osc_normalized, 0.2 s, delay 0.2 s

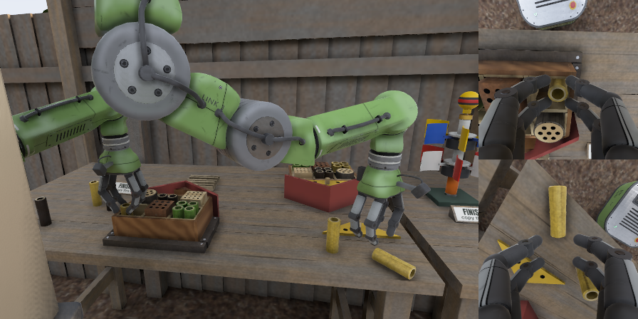R 255 -596 67, 1 0 -100, -50 86 0, 42, tips 19 -29 147, 18 29 147, -18 29 146, -18 -29 147. L 397 -22 90, 2 0 -100, 22 98 0, 20, tips 18 17 147, 18 -18 147, -18 -17 147, -18 18 147. Base. Camera -292 -278 404, 96 -5 -29, -6 -100 -2

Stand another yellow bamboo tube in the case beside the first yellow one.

[0.001, 0.003, -0.125, 0.000, 0.002, -0.008, 0.33, 0.000, 0.000, 0.000, 0.000, 0.000, 0.000, 0.000, 0.000, 0.000, 0.000, 0.000, 0.000, 0.096, 0.060, 0.082, 0.000, 0.000, 0.000, 0.65, 0.000, 0.008, 0.000, 0.000, -0.006, 0.000, 0.000, -0.011, 0.000, 0.000, 0.010, -0.001, 0.000, 0.000, 0.000]
